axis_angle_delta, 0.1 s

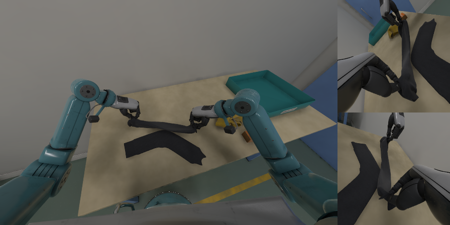R 412 -149 912, -7 10 -99, 66 75 3, 0, tips 13 42 122, 17 52 123, 6 45 63. L 483 127 921, 7 -1 -100, -27 96 -3, 0, tips 14 -40 124, 17 -54 125, 7 -45 63. Base. Head -5 51. Camera 150 -7 1344, 63 -5 -77, -8 -100 0

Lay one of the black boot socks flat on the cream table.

right position: -2.8 0.3 -2.9; rotation: 0.31 0.51 0.80 1.9; thumb: 0.6 2.5 -1.2; index: 0.4 -2.2 -1.2; middle: 0.0 -0.1 0.1
left position: -3.5 0.3 -3.0; rotation: -0.18 0.91 0.38 3.9; thumb: 0.5 -2.9 -1.4; index: 0.4 2.6 -1.5; middle: 0.0 0.0 0.0
base: 0.0 0.0 0.0
